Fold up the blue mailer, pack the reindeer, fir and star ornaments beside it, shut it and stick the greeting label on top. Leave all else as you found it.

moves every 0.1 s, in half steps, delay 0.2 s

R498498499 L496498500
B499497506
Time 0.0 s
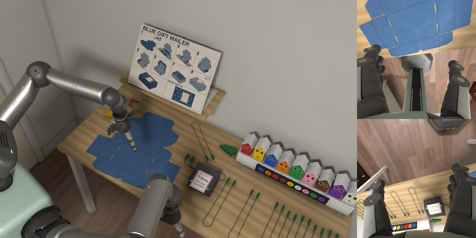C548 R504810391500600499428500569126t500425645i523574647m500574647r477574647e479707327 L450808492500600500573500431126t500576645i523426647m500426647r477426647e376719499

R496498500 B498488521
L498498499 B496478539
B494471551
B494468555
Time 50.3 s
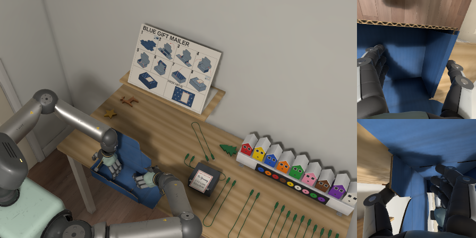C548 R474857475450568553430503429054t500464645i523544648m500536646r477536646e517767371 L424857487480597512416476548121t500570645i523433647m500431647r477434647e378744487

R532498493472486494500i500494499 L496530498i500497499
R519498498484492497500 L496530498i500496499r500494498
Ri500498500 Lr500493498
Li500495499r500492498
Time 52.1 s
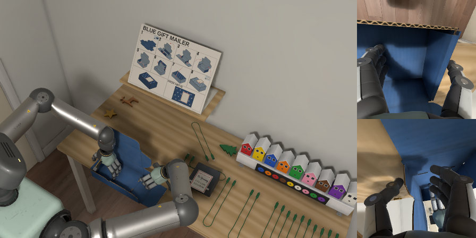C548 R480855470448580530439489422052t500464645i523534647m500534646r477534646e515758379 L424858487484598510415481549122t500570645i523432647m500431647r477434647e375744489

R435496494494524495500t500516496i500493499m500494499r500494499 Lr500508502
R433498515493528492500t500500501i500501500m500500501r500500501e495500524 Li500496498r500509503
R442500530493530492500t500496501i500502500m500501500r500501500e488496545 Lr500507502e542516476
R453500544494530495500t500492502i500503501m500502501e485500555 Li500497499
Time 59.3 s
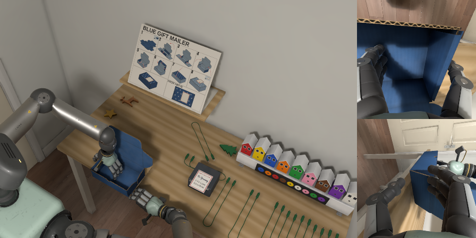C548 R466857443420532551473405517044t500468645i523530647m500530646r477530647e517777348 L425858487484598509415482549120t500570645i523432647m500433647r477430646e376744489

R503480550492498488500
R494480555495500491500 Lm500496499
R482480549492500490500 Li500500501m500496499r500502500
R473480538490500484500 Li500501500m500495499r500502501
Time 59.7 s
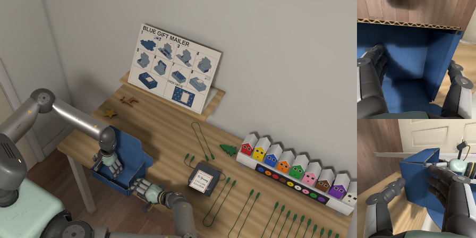C548 R467850452423544546462410522044t500468645i523530647m500530647r477531646e518769353 L425858487484598509415482549120t500570645i523432647m500432647r477431646e376744488

R469482530488500479500m500502500 Li500500501
R470488521484500473500i500502500r500500501e500462542 Li500500501
R476496513482500467500m500503500r500499500e499452546 Li500500501
R483502508480502467500i500503500m500501500e497456545 Li500501500m500495499
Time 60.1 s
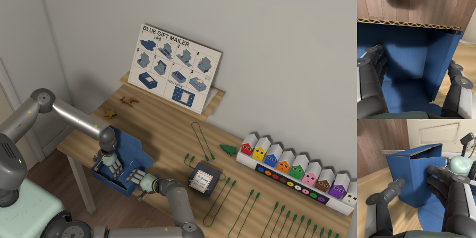C548 R462846459429557542451418529044t500468645i523529646m500530647r477532647e518765361 L425858487484598509415482549120t500570645i523432647m500432647r477431646e376744488

R487504505478502466500m500499500 Li500501500m500495499
R489506506478500466500i500503501m500499500 Lr500502501
R489512506480500467500
R489516506480500467500i500500501 Li500500501
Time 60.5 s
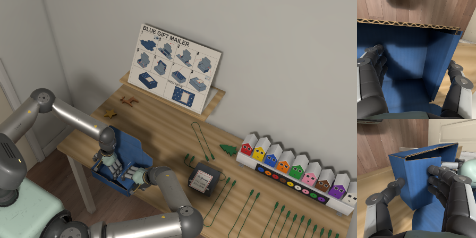C548 R460846461446578533433437540045t500468645i523531646m500531647r477530646e517756370 L425858487484598509415482549120t500570645i523431647m500432647r477431646e376744489

R489520504480500467500i500499500 Li500500501m500494499
R489526504478500466500i500498500 Li500501500r500503501
R489532504479500468500e453478593 Li500501500
R490538502480500471500e451486587
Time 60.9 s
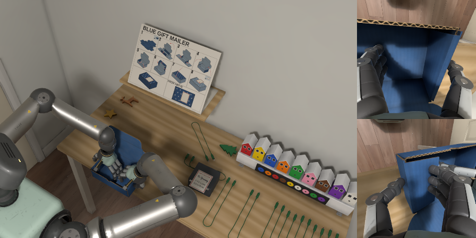C548 R458849461467592520421461547045t500468645i523532647m500531646r477530646e512749385 L425858487484598509415482549121t500570645i523431647m500432647r477431647e376744489

R493542501485500475500e458502571
R496546500490500484500t500501499e470512550
R498536499i500499499
Rt500503499
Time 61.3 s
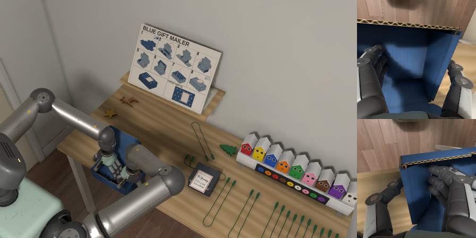C548 R457856462485598509416482550046t500467645i523531647m500531646r477530646e503746402 L425858487485598510415482549121t500570645i523431646m500432647r477431647e376744489

Rt500501500
Rt500503500i500498500m500498500r500498500 Lm500494498
Rt500506499i500496500m500496499r500496499
R501504498t500514497i500493499m500493499r500493499
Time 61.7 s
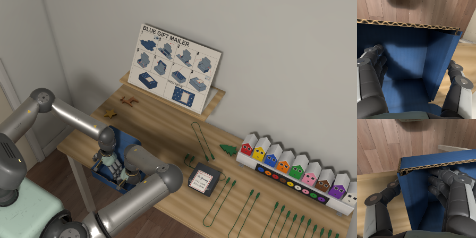C548 R457860462487599508415485551046t500467644i523531646m500531646r477531646e501747405 L425858487485598510415482549121t500570645i523431646m500432647r477431647e376744489

R503504497t500522494i500489498m500489498r500489498 Lr500504501
R503502497t500523493i500489498m500489498r500489498
R501500498t500523492i500488497m500488497r500488497
R499498502503500503500t500521493i500490498m500490498r500490498
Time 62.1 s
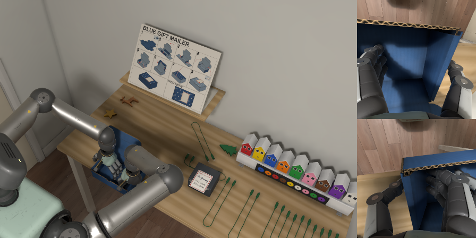C548 R458860461488599507415486551036t500472644i523526646m500526646r477526646e501748405 L425858487485598510415482549121t500570645i523431646m500432647r477431647e376744489

R497498501t500520493i500491498m500492498r500491498 Li500500501
R497496501503500503500t500520493i500492499m500492499 Lm500492499
Rm500492498r500492498
R497498501501500503500t500520493i500492498r500491498 Lm500492498
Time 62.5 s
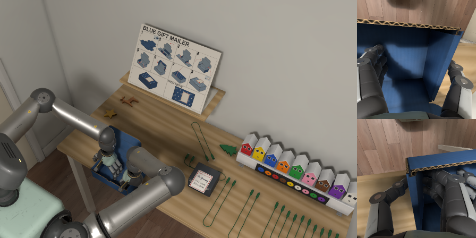C548 R459861461486599508415484551021t500479643i523518645m500518645r477518645e503748403 L425858487484598510415482549120t500570645i523432647m500432647r477432647e376744489

R499498502503500503500t500520492i500491498m500491498
R500498500503500503500 Lr500502500
R500498500m500491497r500491497 Lr500501500
R500498500501500503500t500521492i500490497m500490497r500489497
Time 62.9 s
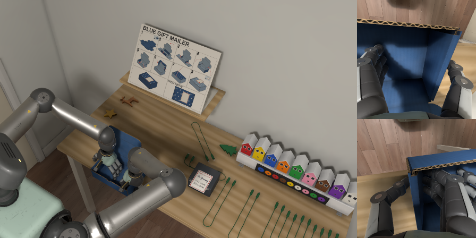C548 R460860460485598509416482551020t500480643i523518646m500518645r477518646e504748401 L425858487484598509415482549121t500570645i523431647m500431647r477433647e376744489

R502498501503500503500
R503498499
R503498499501500503500 Lr500500501
R503498499501500503500t500520491i500489496m500489496r500489496
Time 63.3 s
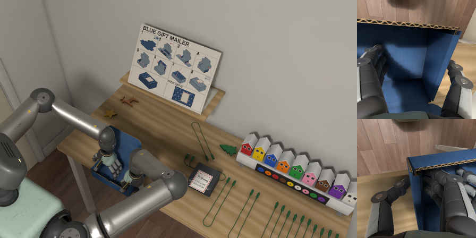C548 R460860460483598511416480550018t500481643i523517646m500517646r477517646e505749399 L425858487484598509415482549121t500570645i523430647m500431647r477432647e376744489

R503498499501500503500
R503498499501500503500 Li500502500
R503498499501500503500 Lm500502500r500499500
Rt500519491r500491497 Lm500506501r500498500
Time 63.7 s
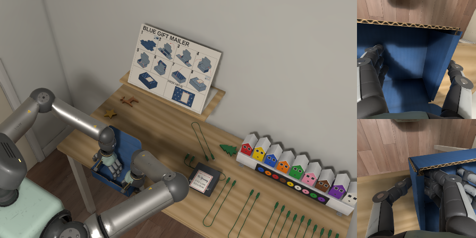C548 R461861460481598511416478550012t500484643i523514645m500514645r477514645e506749398 L425858487485598510415482549126t500570645i523431647m500426645r477433647e376744489

R500498500502500501500
Lm500503501r500496500
hold
Rt500518492i500492498m500492498
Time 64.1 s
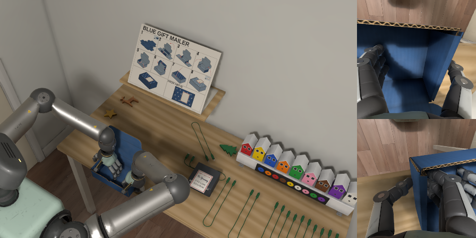C548 R461861460480597512417476550009t500485643i523513644m500513644r477513645e507750397 L425858487485598510415482549122t500570645i523432646m500430646r477434647e376744488

Li500500501r500495499
R500496500504500506500
R502494501508500515500t500518491m500492497r500491497 Lr500494499
R503494499512500521500 Lm500501501
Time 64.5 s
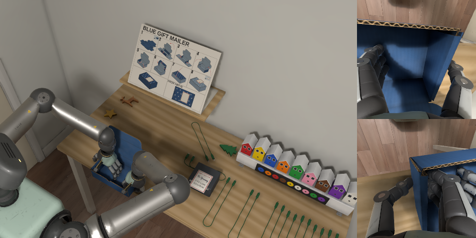C548 R461861460479597513417476550008t500486643i523512645m500512645r477512644e507750396 L425858487485598510415482549122t500570645i523432646m500430646r477434647e376744488

R502492501514500522500t500519491i500493498m500493497 Lr500494499
R502492501510500516500 Lm500502501
Rm500493497r500492497 Lm500502500r500493498
Ri500492497m500492497r500491497 Lr500492498
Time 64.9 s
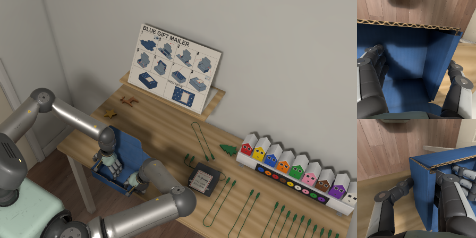C548 R462861459466592520421461547005t500487643i523510645m500510645r477510645e512754387 L425858487485598510415482549122t500570645i523431647m500431647r477433647e376744489

Rm500491497
Rt500517492i500493497m500492497r500492497 Lr500492498
Rt500508497i500497499m500497499r500497499 Lr500491498
R498496504t500500499i500501500m500501500r500501500
R499498502t500500499 Lr500491497
R502500501498500499500t500500499i500501500m500502500r500501500 Lr500491497
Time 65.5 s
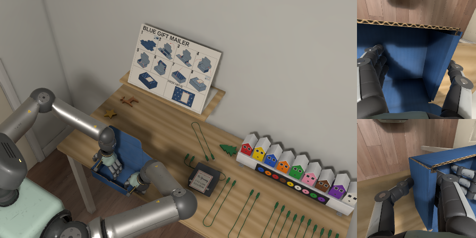C548 R462861459465591521422459547005t500487643i523510645m500510645r477510645e513755385 L425858487485598510415482549121t500570645i523431647m500432647r477433647e376744489

R502494510486500478500t500501499i500501499r500501499e470468559 Lm500499500r500491497
R504480524470500451500t500500499i500502499m500502499r500502499e433448621 Lr500490497
R504454524479500464500t500495500i500507500m500506500r500508500e453460577
R504436511503500503500t500489501i500511501m500510501r500511501e512484475 Li500502501
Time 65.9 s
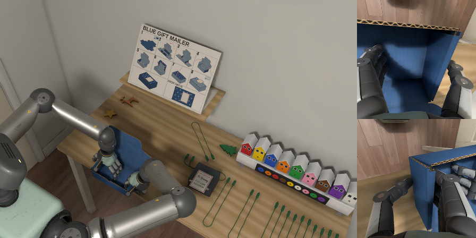C548 R462860460470594518420465548010t500484643i523512646m500512646r477512646e510752390 L425858487484598510415481549121t500570645i523431646m500432647r477433647e376744489

R514438493517500530500t500489501i500510501m500510501r500510501
R525454485521500536500t500491501i500507501m500507501r500506501
R527482484519500531500t500497501r500503501 Li500504502m500501501r500498499
R525506485515500525500t500501501 Lr500506501
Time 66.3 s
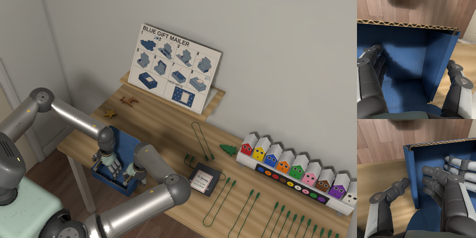C548 R463848463474595515418470549027t500476644i523521646m500520646r477521646e510747390 L424858487485598510415482549122t500570645i523430646m500431646r477428646e376744489

R516522490508500515500m500501500r500501500 Lm500498500r500507502
R509528495t500502500 Lm500497500r500505502
R502528501m500501500
R500530500 Lm500497500
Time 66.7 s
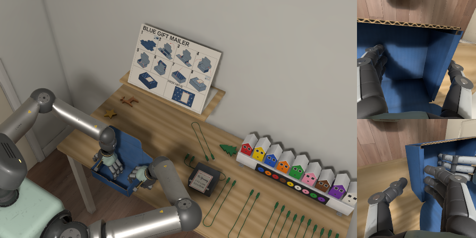C548 R468848460457587526426450544033t500473645i523524646m500523646r477524647e516753375 L425858487484598509415482549119t500570645i523432647m500433647r477428645e376744488

R500530500 Li500501500r500501500
Lm500497499
Ri500497501m500498501 Lm500496499
Rm500497501r500497501
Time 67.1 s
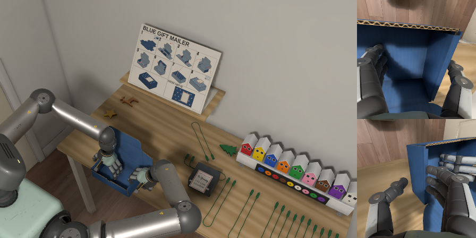C548 R468850460456586527426448543035t500474645i523527646m500526646r477526646e516755375 L425858487484598509415482549120t500570645i523431647m500433647r477431647e376744488

Rt500498500i500498501m500499501r500499501
R508506493504490495500t500494500i500502501m500503501r500503501
R520482485518474495500t500491500i500507501m500508501r500508500 Lm500495500
R529456480530462496500t500489500i500510500m500512500r500512500e509474447
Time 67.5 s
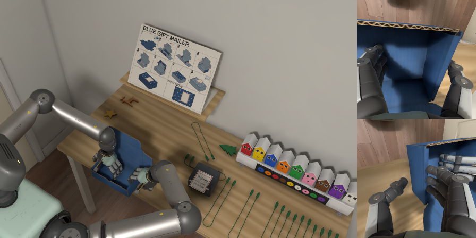C548 R468850460455585528426447542036t500473645i523528646m500527646r477527647e516755374 L425858487484598510415482549120t500570645i523431646m500432647r477431646e376744488

R536432479537454495500t500491500m500509500r500509500e505474441
R538436485542456495500m500505500r500505500e506484439 Lm500495499
R537452495547462498500i500502500 Li500501501
R540464510551468499500
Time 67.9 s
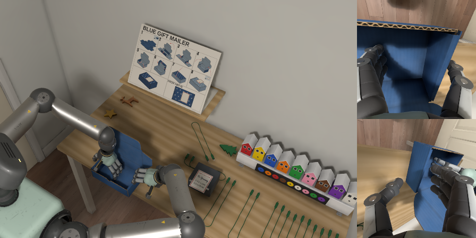C548 R475839456448579533417444505057t500463645i523537647m500537647r477537647e518752364 L425858487485598510415482549120t500570645i523431647m500432647r477431646e376744489

R540478519555474501500
R538486527556478502500
R539490529558480503500
R543492540558480503500
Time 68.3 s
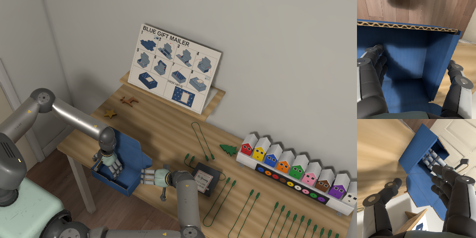C548 R483832458439563548421450465059t500461645i523538647m500538647r477538647e518754353 L425858487484598509415482549121t500570645i523431647m500432647r477431646e376744489

R548494553557482505500 Lm500494499
R549500571547486508500
R548508586531490510500
R527510590518486508500
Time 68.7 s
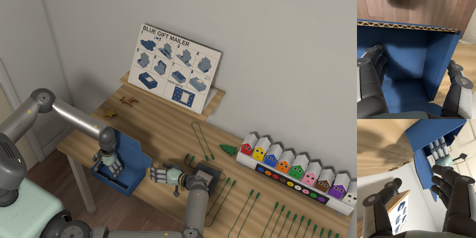C548 R493830469429537560429469436059t500461645i523538647m500538647r477538647e518762355 L425858487484598509415482549121t500570645i523431647m500432647r477431646e376744488

R501510584513480506500 Lm500494498
R476506566507474503500 Li500501500
R460502543502472501500 Lm500493498
R467500524500480500500
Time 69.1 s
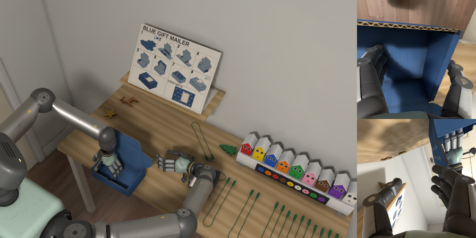C548 R497832486420525554441475423059t500461645i523538647m500538647r477538647e514775378 L425858487484598509415482549121t500570645i523431647m500432647r477431646e376744489

hold
R498500499
hold
Rt500501500i500499500m500499500r500499500 Lr500501501
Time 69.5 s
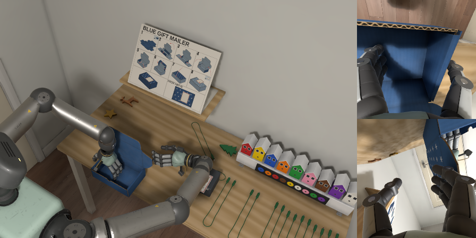C548 R492832491414524544451475417059t500461645i523538647m500538647r477538647e508778391 L425858487484598509415482549121t500570645i523431646m500432647r477431646e376744489

R492498490t500504500i500495500m500495500r500496500
R480496473501498498500t500505500r500495500
R473496459t500505500i500495500m500495500r500495500
R472496456t500505500i500494500m500494500r500495500 Lr500502501
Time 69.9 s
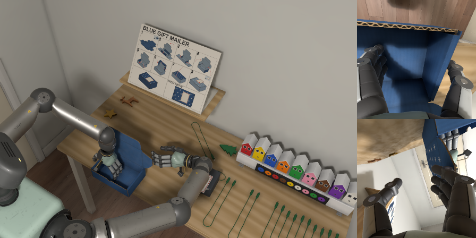C548 R490831489414525544450475417055t500462645i523536647m500536647r477536647e509777389 L425858487484598509415482549121t500570645i523431646m500432647r477431646e376744488

R466496460t500505500i500495500m500494500r500494500 Li500501501m500493498
R459496465t500502500i500499500m500498500r500499500
R454496476503500499500t500509498i500497499m500495499r500495499
R452494484509500495500t500516496i500493498m500492498r500492498 Lm500492498
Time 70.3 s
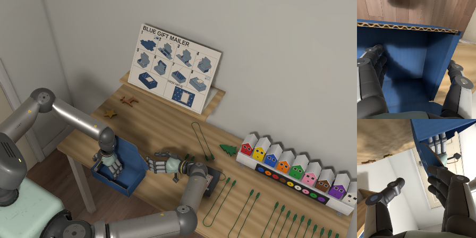C548 R484831480414525544451476416044t500468645i523527647m500530647r477530647e514772379 L425858487484598510415482549120t500570645i523432647m500432647r477431647e376744489

R464494492509500495500t500516496m500491498r500491498
Rt500497501i500504501m500503501r500501501 Lr500502500
Ri500509502m500508502r500506502 Lm500503501r500501500
Ri500511502m500510502r500508502 Lm500506501
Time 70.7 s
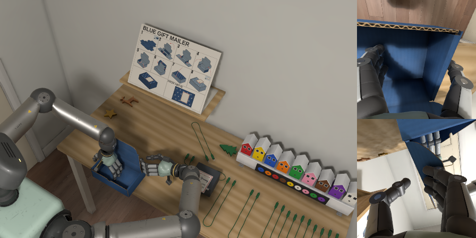C548 R476830476414525545450482415022t500481642i523520645m500521645r477521645e516770373 L425858487484598510415482549126t500570645i523433647m500425645r477432647e376744489

Ri500510502m500509502r500508502 Li500498500
Rm500508502r500508502 Lm500503501r500499500
Ri500507502m500508502r500508502
Rm500508501 Li500497500
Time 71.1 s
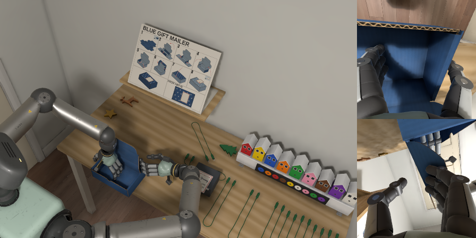C548 R477830477414525545450482415036t500471645i523527646m500526646r477525646e516770373 L425858487484598509415482549122t500570645i523433647m500431646r477433647e376744489

Rr500508501 Lm500501500
Ri500505501 Lr500499500
Rr500508501 Li500497500
Lr500498501
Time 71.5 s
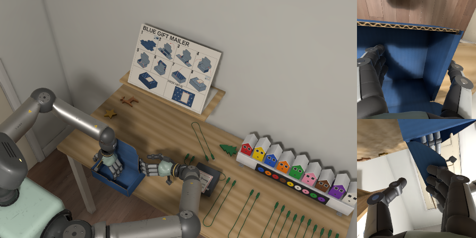C548 R477830477414525545450482415039t500471645i523529647m500528647r477527646e516770373 L425858487484598509415482549122t500570645i523433647m500430646r477432646e376744489

Ri500504500 Li500496500m500501501
R502502501503500499500i500503500
R513504501504500495500 Lr500499500
R513506501m500504501r500506501
Ri500501500
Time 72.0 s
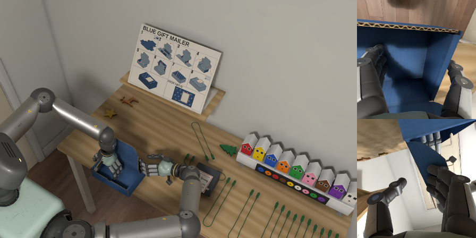C548 R477830477414525545450482415040t500471645i523530647m500529647r477529647e516770373 L425858487484598509415482549121t500570645i523432647m500431647r477431647e376744489

Ri500499500m500501500r500501500 Li500497499m500501500
Ri500497500m500499500
R498500499503500499500t500501500i500498500
R485500495508500497500t500504501i500496500m500495500r500495500e503494495 Lm500501500
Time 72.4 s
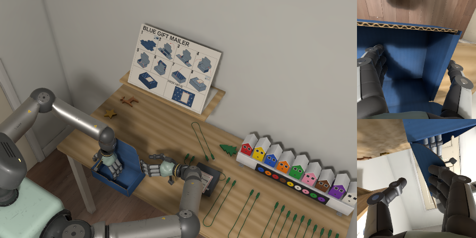C548 R479831477415526546450484415043t500471645i523531647m500532647r477533647e516770374 L425858487484598509415482549122t500570645i523431647m500431647r477431647e376744489

R470498493514502493500t500505500i500494499m500494499r500494499e504486491
R460496495518502489500t500505500i500494500m500494500r500495500e504488486
R456494499522500486500t500506500i500495500m500495500r500497501e503490488 Li500496499
R459494507519500487500t500505500i500495500m500496500r500500503e501492498
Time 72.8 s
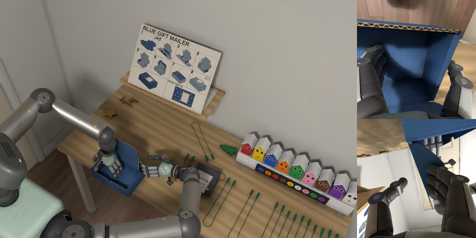C548 R477830476416525547449490415035t500473645i523527647m500527647r477525646e516768372 L425858487484598509415482549121t500570645i523432647m500431647r477431647e376744489

R463494514516500490500t500505500i500495500m500495500r500502503e499494506 Li500495499r500498499
R472496518t500503500i500495500m500495500r500499502e499496513
R479498517t500500499i500495500m500495500r500502501 Li500495499
R486498511i500495500m500495500
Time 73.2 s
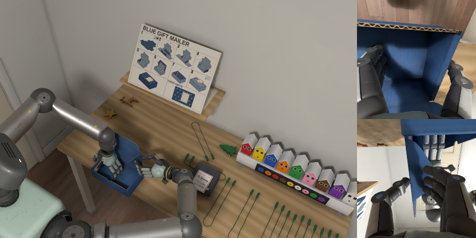C548 R470830476418525551449506414025t500478645i523521647m500521647r477520646e517767370 L425858487484598510415482549121t500570645i523432647m500431646r477431647e376744489

R493498506i500495500m500495500r500502500
R496498500i500495500m500495500
Rt500499500i500495500m500500499 Lr500500501
R496500500i500495500m500501500 Li500496500
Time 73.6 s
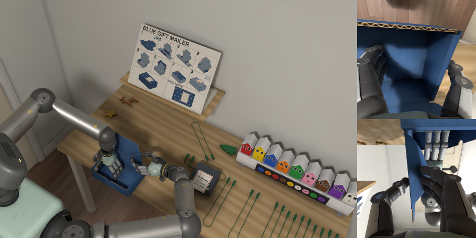C548 R467829478418525551449507414020t500478645i523515647m500516647r477521647e516767372 L425858487484598509415482549122t500570645i523431646m500431646r477431646e376744489

R495500502i500495500
R494500504i500499500
R492500507t500506498i500498498m500497499r500497499
R494500508 Lr500501500
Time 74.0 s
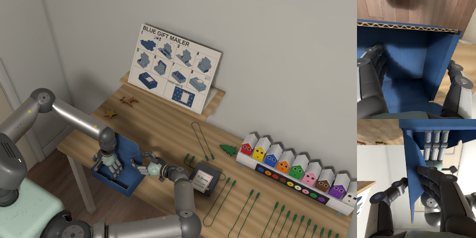C548 R467829478418526551449508414022t500476645i523511647m500516647r477521647e516766372 L425858487484598509415482549121t500570645i523431647m500431646r477431647e376744489

R494500508t500505499i500498499 Li500496499
R494500508i500496499
R494498508t500504499m500497499r500499500
R494498508t500504499i500496499r500498500 Lm500499500
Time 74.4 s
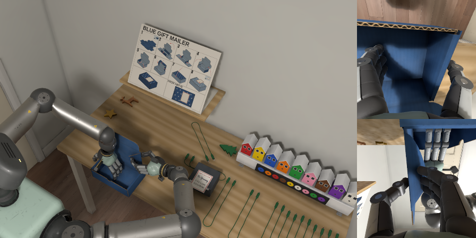C548 R466829479418526551449507414017t500479644i523510646m500514646r477519646e516767373 L425858487484598509415482549121t500570645i523431647m500432647r477431646e376744489

R495500506t500505499i500496499m500497499r500497500
R495500506t500506499i500496499
R497500507t500506499i500495499m500497500r500497500 Lr500501501
Rt500506498i500494498m500497499r500497499
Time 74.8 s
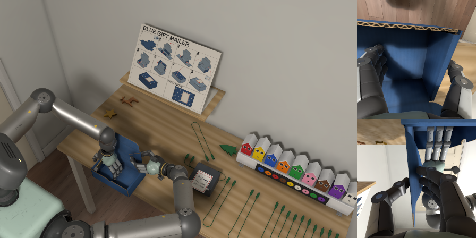C548 R466829480418526551449507414013t500481643i523508645m500512645r477517646e516767374 L425858487484598509415482549121t500570645i523431647m500432647r477431646e376744489

Rt500507498i500493498m500496499r500496499
Rt500507498i500492498m500496499
Rt500507498r500497499
Rt500508497i500491497m500496499r500497499
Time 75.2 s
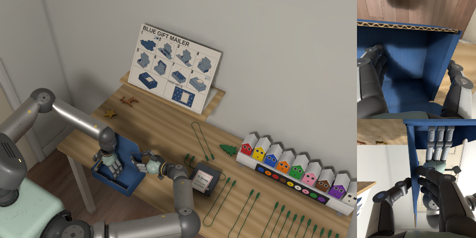C548 R466829481418526551449507414006t500485643i523507645m500509645r477514645e516767374 L425858487484598509415482549121t500570645i523431647m500432647r477431647e376744489

R497500501t500506498i500493497
R499500497t500502499i500497499m500499500r500500501 Li500495499
R502500492t500499500i500501500m500501500r500502501 Lm500499500
R504500486m500501500r500503501
R510502483t500499500i500501500m500502500r500503500 Lr500502501
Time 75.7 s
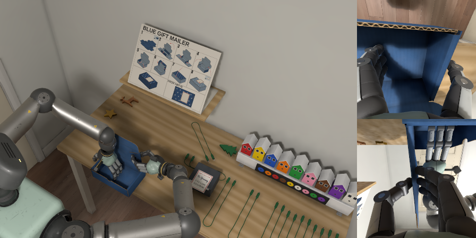C548 R465829480418526551449507414003t500486643i523506646m500507645r477510644e516767374 L425858487484598509415482549121t500570645i523431647m500432647r477431647e376744489

R523502480497500503500i500501499 Li500496499
R532504478491500505500t500500499i500503499m500502499r500503499 L495522497
R528502487t500495499i500509500m500509500r500508500 L495500497r500503501
R517500497497500501500t500489500i500516501m500514501r500513501 L495472497
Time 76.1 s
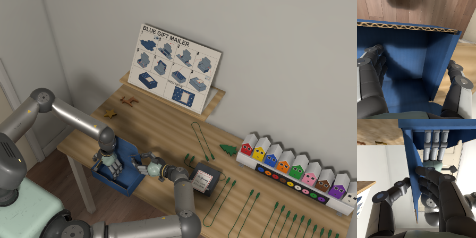C548 R468829477418525551449506414011t500481644i523507646m500510645r477515645e517767371 L425858487484598509415482549121t500570645i523431647m500431646r477430647e376744489

R527498490497500501500t500484500i500518501m500516501r500516501 L495442497i500501500
R542498476497500503500t500485501i500518501m500516501r500514501 L495426496i500503501r500500499
R534498478t500486501i500516500m500514501r500512501 L493428497m500501500r500499499
Rt500487501i500514500m500514501r500511501 L496438498e497460488
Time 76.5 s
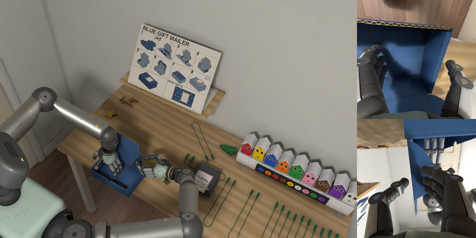C548 R474830475417526550449502414030t500473644i523521646m500522646r477526646e517767369 L425852487480597511416477549122t500570645i523428646m500430646r477433647e377740487

R498500499498500499500t500487501i500513500m500513500r500511500 L497462501i500501500
Rt500487500i500512500m500512500r500512500 Li500501500r500499500
Rt500487500i500512500m500512500r500512500
Rt500487500i500512500m500512500r500512500
